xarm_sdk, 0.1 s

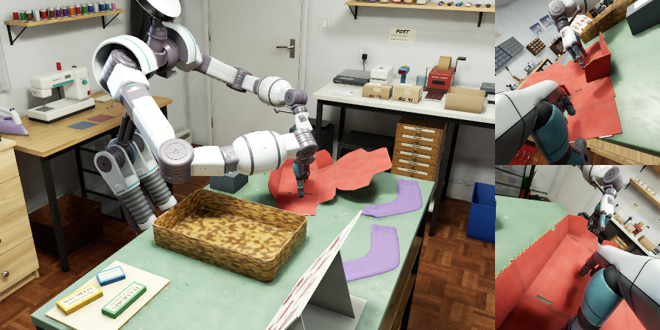R 735 -101 21, 7 3 -100, -13 99 2, 74, tips 20 -9 152, 22 118 156, 8 54 93. L 672 230 27, 17 -5 -98, -50 85 -13, 33, tips 24 -22 137, 24 -94 138, 9 -55 93. Base. Camera 1056 -1731 843, -29 87 -41, 95 32 0
right.set_servo_cartesian([734.7, -101.1, 20.5, 178.9, 4.4, -172.6])
right.set_gripper_position(531)
right.move_thumb(19.5, -8.8, 151.8)
right.move_index(21.7, 117.7, 155.6)
right.move_middle(8.4, 54.4, 93.2)
left.set_servo_cartesian([672.4, 230.2, 27.5, -172.5, 6.9, -148.5])
left.set_gripper_position(232)
left.move_thumb(24.0, -21.6, 136.8)
left.move_index(23.7, -94.3, 138.3)
left.move_middle(8.9, -54.7, 92.5)
base.move(0.0, 0.0, 0.0)

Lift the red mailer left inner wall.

right.set_servo_cartesian([735.7, -102.1, -4.2, 180.4, 3.9, -173.6])
right.set_gripper_position(424)
right.move_thumb(25.6, -5.3, 152.7)
right.move_index(20.9, 113.3, 156.1)
right.move_middle(8.8, 54.4, 93.6)
left.set_servo_cartesian([675.6, 230.2, 24.5, -172.6, 6.7, -148.5])
left.set_gripper_position(235)
left.move_thumb(24.0, -21.5, 136.7)
left.move_index(23.4, -94.4, 138.3)
left.move_middle(8.9, -54.8, 91.9)
